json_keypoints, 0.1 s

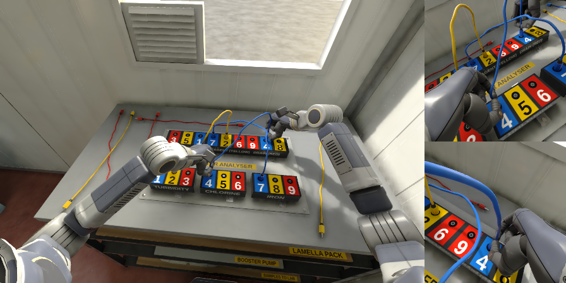R 638 -155 871, -3 34 -94, 99 16 2, 0, tips 18 40 104, 19 53 106, 7 44 63, -10 41 57, -22 42 51. L 458 44 871, -5 -34 -94, -98 18 -2, 0, tips 19 -39 104, 19 -53 106, 6 -44 63, -10 -41 57, -21 -41 52. Base. Camera 105 8 1388, 68 6 -73, 9 -100 0
{"right": {"points": [641.9, -196.6, 983.5, 627.9, -157.1, 870.7, 647.7, -153.8, 871.1], "thumb": [18.1, 39.5, 103.9], "index": [19.4, 53.3, 105.9], "middle": [6.8, 44.3, 63.4], "ring": [-10.0, 41.2, 57.0], "little": [-21.7, 41.9, 51.2]}, "left": {"points": [463.4, 85.6, 983.8, 447.9, 46.2, 871.1, 467.6, 42.7, 871.4], "thumb": [18.8, -38.9, 103.7], "index": [19.5, -53.1, 105.6], "middle": [6.4, -44.3, 63.3], "ring": [-9.9, -41.0, 57.2], "little": [-21.5, -40.6, 51.7]}, "base": [0.0, 0.0, 0.000]}

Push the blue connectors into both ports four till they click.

{"right": {"points": [644.4, -197.0, 963.2, 627.5, -158.2, 850.4, 647.2, -154.9, 850.4], "thumb": [22.0, 65.2, 86.6], "index": [25.3, 26.7, 86.6], "middle": [6.8, 44.3, 63.3], "ring": [-9.9, 42.1, 56.0], "little": [-21.3, 41.9, 51.1]}, "left": {"points": [467.4, 86.5, 970.5, 449.9, 48.1, 857.8, 469.5, 44.5, 857.7], "thumb": [22.1, -64.1, 86.6], "index": [25.4, -28.0, 87.1], "middle": [6.4, -44.8, 63.2], "ring": [-10.0, -41.1, 57.2], "little": [-21.4, -41.4, 51.3]}, "base": [0.0, -0.1, 0.000]}
